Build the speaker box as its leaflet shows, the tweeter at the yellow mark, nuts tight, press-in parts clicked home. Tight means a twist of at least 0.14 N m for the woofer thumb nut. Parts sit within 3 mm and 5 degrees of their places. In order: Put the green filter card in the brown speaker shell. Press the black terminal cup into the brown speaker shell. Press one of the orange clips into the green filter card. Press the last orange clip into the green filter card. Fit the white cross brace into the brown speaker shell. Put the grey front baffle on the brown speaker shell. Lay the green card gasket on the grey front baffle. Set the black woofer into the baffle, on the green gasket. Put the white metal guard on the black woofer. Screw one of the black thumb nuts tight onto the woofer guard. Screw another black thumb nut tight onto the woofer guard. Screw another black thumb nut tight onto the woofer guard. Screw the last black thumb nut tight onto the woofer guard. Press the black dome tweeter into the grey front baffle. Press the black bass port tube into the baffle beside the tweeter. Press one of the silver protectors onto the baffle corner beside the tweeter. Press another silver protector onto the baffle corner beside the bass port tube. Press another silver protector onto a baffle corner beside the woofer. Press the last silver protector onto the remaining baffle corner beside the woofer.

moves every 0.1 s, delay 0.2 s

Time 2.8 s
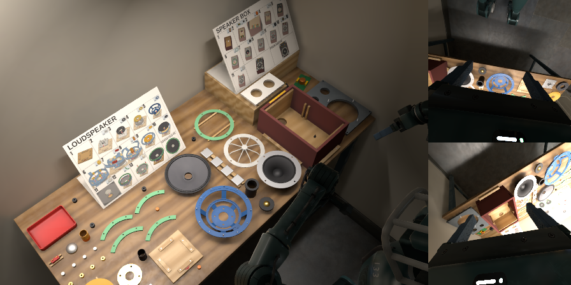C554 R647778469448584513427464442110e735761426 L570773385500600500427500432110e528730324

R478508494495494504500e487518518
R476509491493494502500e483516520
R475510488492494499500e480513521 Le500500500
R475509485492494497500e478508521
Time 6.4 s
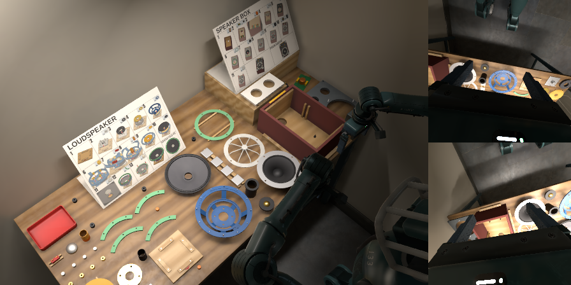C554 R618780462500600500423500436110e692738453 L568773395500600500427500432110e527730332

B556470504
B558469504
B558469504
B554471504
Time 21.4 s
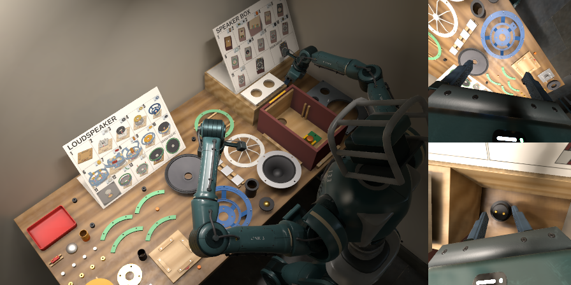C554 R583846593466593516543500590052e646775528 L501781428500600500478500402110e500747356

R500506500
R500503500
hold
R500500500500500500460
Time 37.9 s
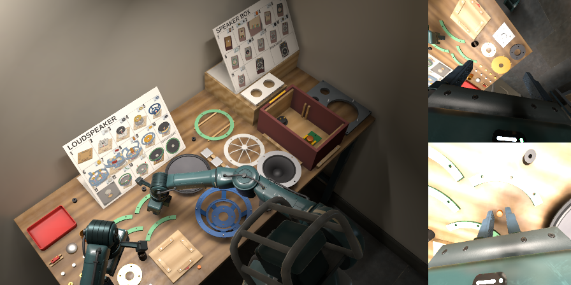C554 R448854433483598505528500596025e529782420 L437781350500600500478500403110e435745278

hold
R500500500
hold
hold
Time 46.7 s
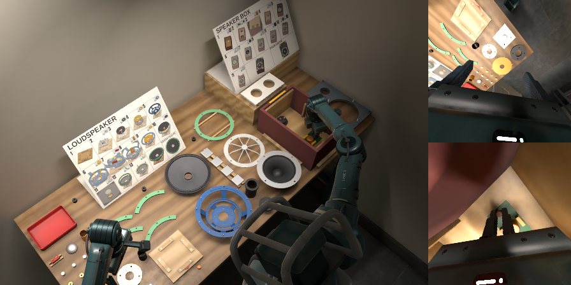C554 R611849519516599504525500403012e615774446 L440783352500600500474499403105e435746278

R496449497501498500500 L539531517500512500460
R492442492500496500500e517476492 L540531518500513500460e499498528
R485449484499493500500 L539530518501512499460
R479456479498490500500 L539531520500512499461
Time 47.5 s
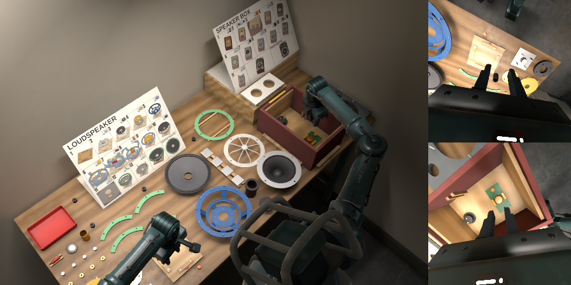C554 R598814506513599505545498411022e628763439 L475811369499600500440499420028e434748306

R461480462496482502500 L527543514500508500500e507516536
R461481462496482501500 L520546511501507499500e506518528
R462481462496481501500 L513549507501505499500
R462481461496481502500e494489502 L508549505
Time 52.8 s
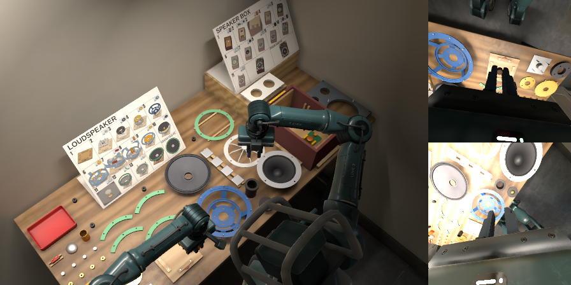C554 R535780445500600500600500494022e607743442 L490810375500600500428500430012e439746320

B506491491
B509487487
B511483483
B513480480
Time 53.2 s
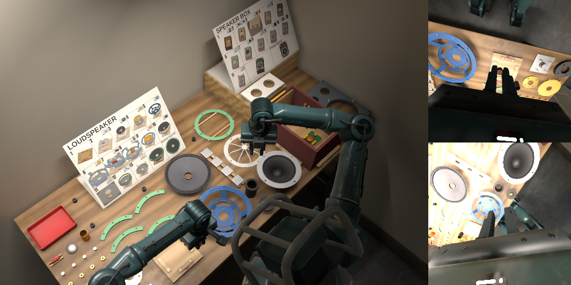C554 R539780449500600500600500492022e611743445 L492810380500600500427500432012e440746327

B515477477
B516474474
B518471471
B520468468
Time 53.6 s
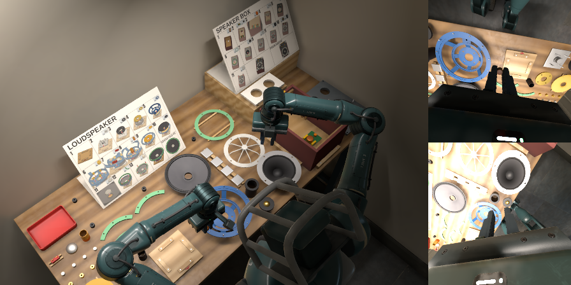C554 R551780461500600500599500485022e622743452 L499810396500600500422500437012e443746347

B521466466
B522464464
B523463463
B524462462
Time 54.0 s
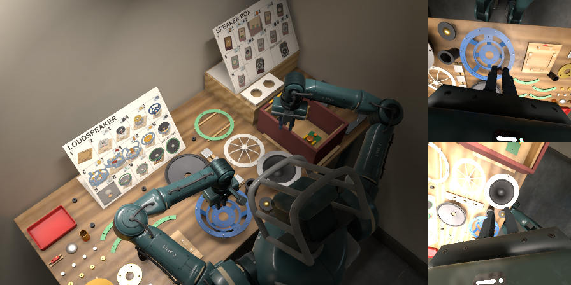C554 R569780478500600500597500475022e640743461 L511810418500600500416500445012e451746375

B524460461
B524460460
B524460460
B524461461
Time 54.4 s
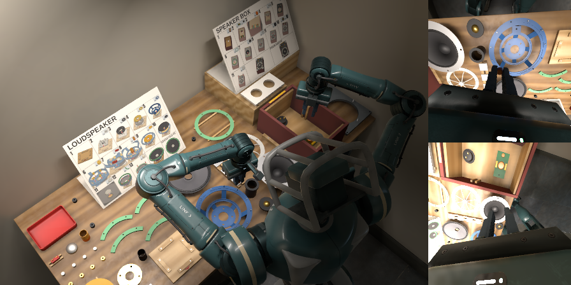C554 R593780495500600500593500464022e661743470 L528810442500600500410500456012e463746406

B524461462
B523462462
B523464463
B521466466
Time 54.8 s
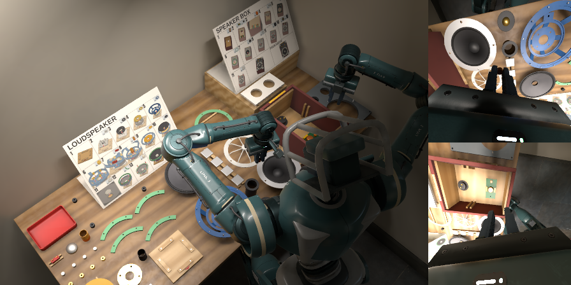C554 R615780507500600500589500455022e677743475 L545810461500600500406500465012e475746428

B520467468
B519470470
B517473473
B515476475
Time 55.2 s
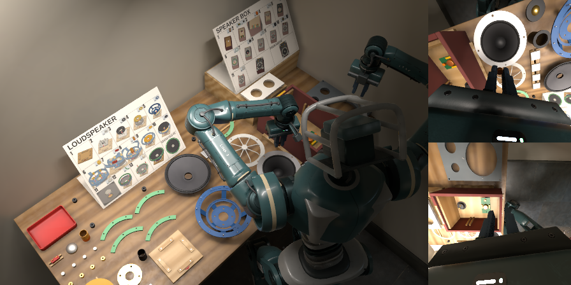C554 R641780518500600500583500445022e701743479 L566810480500600500403500476012e495746459

B514479478
R500500499 B512482482
B509486486
B507489489
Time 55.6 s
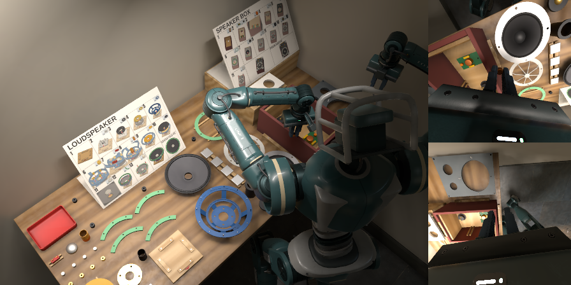C554 R656780522500600500579500439022e714743480 L579810490500600500402500482012e507746473

B505493493
hold
hold
hold
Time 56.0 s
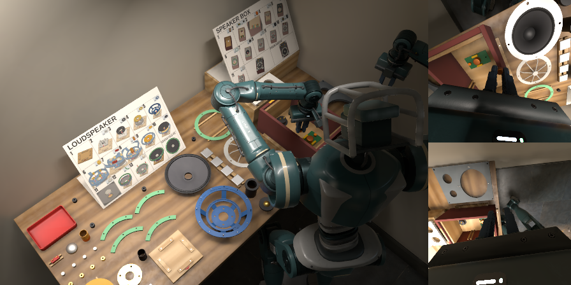C554 R662780524500600500578500438022e719743480 L584810493500600500401499485012e511746478

hold
hold
hold
hold
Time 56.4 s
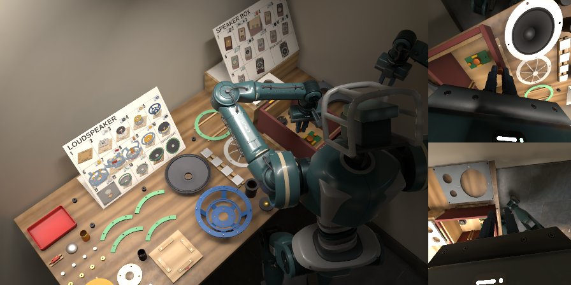C554 R661780524500600500578500438022e718743480 L584810493500600500401500484012e511746478

L505500505500513500500
L511500511500527500500
L516500516500537500500
L519501518500543500500
L520508518500545500500e520511513
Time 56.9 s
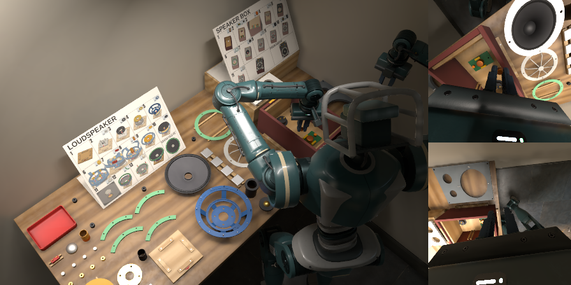C554 R661780524500600500578500438022e718743480 L587810496500600500401500511012e514748481

L518518517500543500500e518513512
L512535513500530500500
L505547506501513499500
L501545501
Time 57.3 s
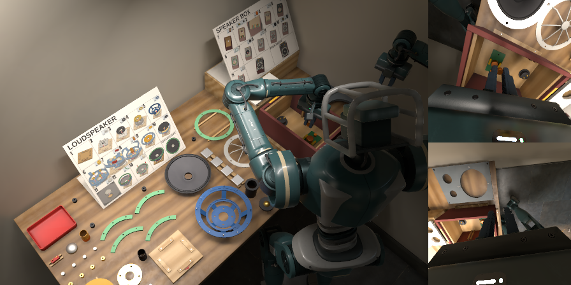C554 R661780524500600500578500438022e718743480 L595815504500600499426500567012e522755487

L500533500
L500517500500500500500
L500506500
hold
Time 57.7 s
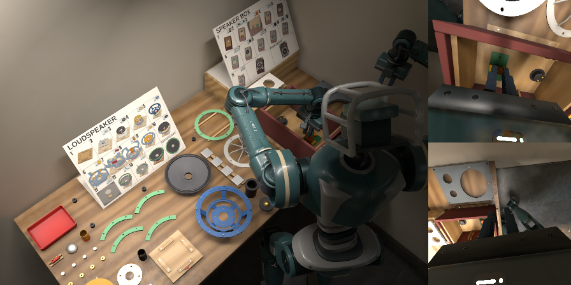C554 R661780524500600500578500438022e718743480 L595832504500600500430500572012e523763489

hold
L499512500
L499525500
L499529501e503513502
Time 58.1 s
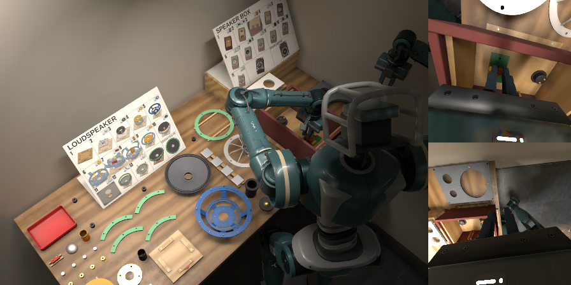C554 R661780524500600500578500438022e718743480 L595833504500600500430500572012e523765489

L500524501e504510502
L500514500e503505501
Le500503500
hold
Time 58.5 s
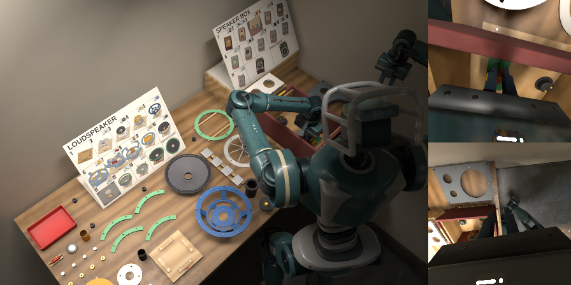C554 R661780524500600500578500438022e719743480 L595844504500600499430501572012e524769490

hold
L500508500501500499500
L501515500501500498500
L501515500
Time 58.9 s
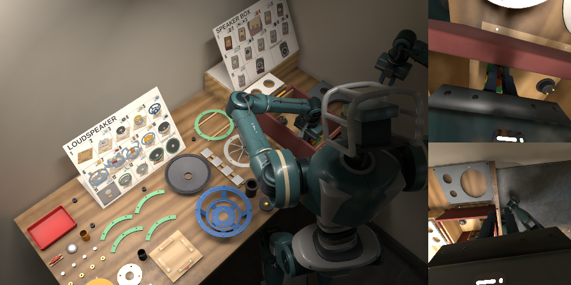C554 R661780524500600500578500438022e718743480 L595845504501600500430500572012e523770489

L500512500
L500507500501500500500
hold
hold
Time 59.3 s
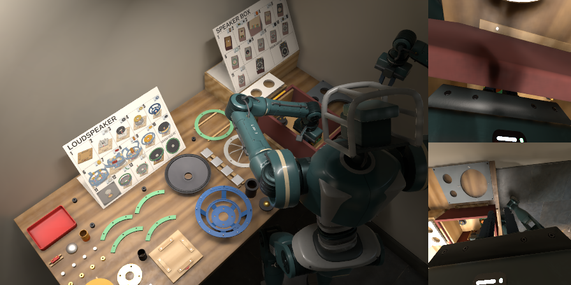C554 R661780524500600500578500438022e718743480 L595849504502600501430501572012e523773489

hold
L500504500
L500507500
L500509500
L500511500
hold
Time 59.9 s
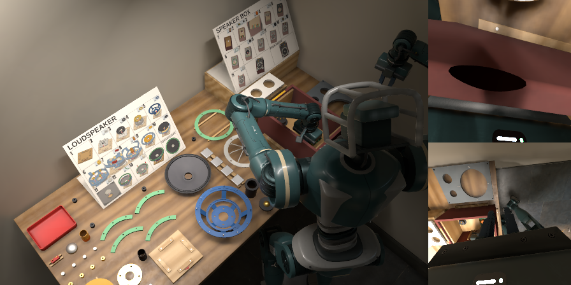C554 R661780524500600500578500438022e718743480 L595851504502600502430500572012e523773489

hold
L500507500
L500504500
L500500500
L500497500
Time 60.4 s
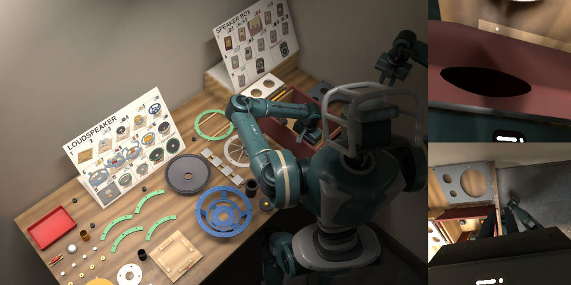C554 R661780524500600500578500438022e718743480 L595851504502600502430500572012e523774489

hold
hold
L500496501500500500510
hold
L500497500
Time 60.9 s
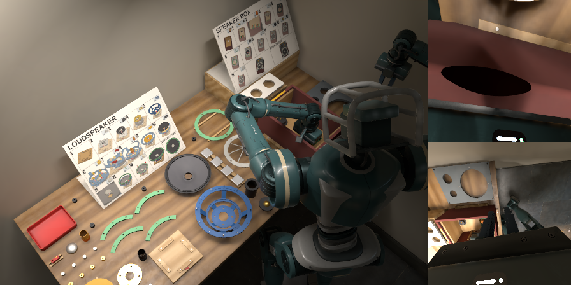C554 R661780524500600500578500438022e718743480 L595851504502600501430501572012e523774489

hold
L500499499
Re500500500 L500486500e500489500
L500471500e499479499
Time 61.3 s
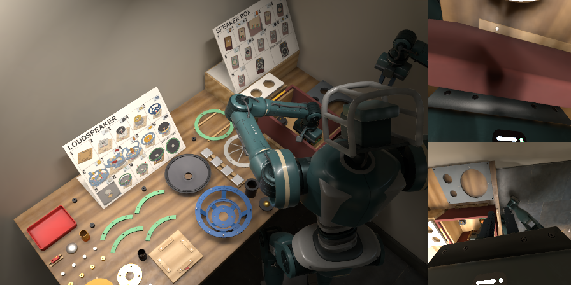C554 R661780524500600500578500438022e718743480 L595850504502600501430501572022e523773489

L499458501500499500500
L497450504500497500524
L491449512499491500500
L486456520499484500500
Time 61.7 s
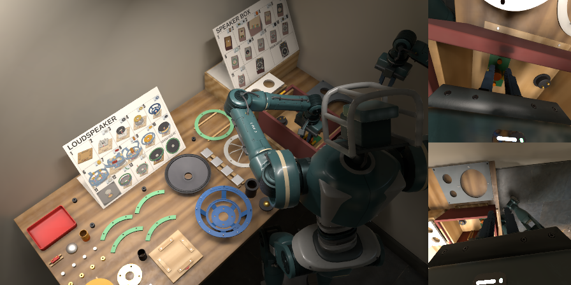C554 R661780524500600500578500438022e718744480 L594833505502600502429500570023e521763488

L479466530499476500500
L473477538499471500500e491488494
L470488543499467500500
L469496544499466500500
